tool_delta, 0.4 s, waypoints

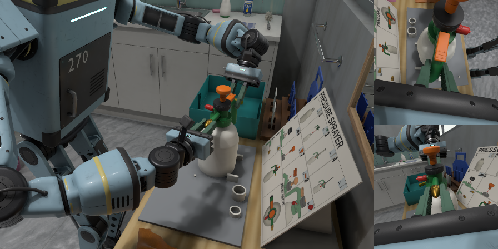R 64 431 657, 53 1 85, 85 -9 -53, 18. L 153 443 801, -34 76 -56, -85 0 52, 21. Base. Camera 651, 1 55 84, 100 -1 0

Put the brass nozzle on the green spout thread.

R501500500500500606490 L500500500500499500487 B500500500
